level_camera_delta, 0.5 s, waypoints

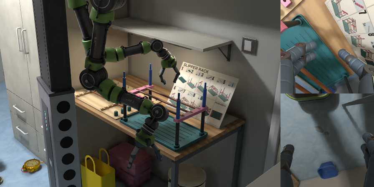R 18 928 1406, 0 100 0, 89 0 45, 126, tips 0 -75 146, 12 74 147, -12 74 147. L 171 790 2045, 7 100 3, 100 -7 2, 42, tips 0 30 146, 12 -29 147, -12 -29 147. Base. Camera 1007, 0 39 92, 100 0 0

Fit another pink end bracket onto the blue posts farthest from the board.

R500500500i500500500m500500500 L404594670501450491502t500501500i500498500m500500500 B500500500
